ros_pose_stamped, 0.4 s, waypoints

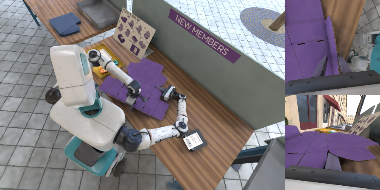R 575 -158 23, 13 96 -23, 99 -14 0, 0. L 311 -102 54, 0 0 -100, -100 -1 0, 43. Base. Camera -86 -295 986, 48 16 -86, 47 -88 10
right_pose: {position: {x: 0.5748, y: -0.1577, z: 0.0225}, orientation: {x: -0.591, y: -0.514, z: -0.468, w: 0.409}}
right_gripper: {position: 0.0000}
left_pose: {position: {x: 0.3107, y: -0.1018, z: 0.0543}, orientation: {x: -0.711, y: 0.703, z: 0.002, w: 0.001}}
left_gripper: {position: 0.0429}
base: {forward: 0.0000, left: 0.0000, turn_left: 0.000}

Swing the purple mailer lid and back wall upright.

right_pose: {position: {x: 0.5744, y: -0.1574, z: 0.0224}, orientation: {x: -0.591, y: -0.514, z: -0.467, w: 0.409}}
left_pose: {position: {x: 0.3111, y: -0.1029, z: 0.0553}, orientation: {x: -0.711, y: 0.703, z: 0.001, w: 0.001}}
left_gripper: {position: 0.0645}
base: {forward: -0.0002, left: 0.0000, turn_left: 0.000}
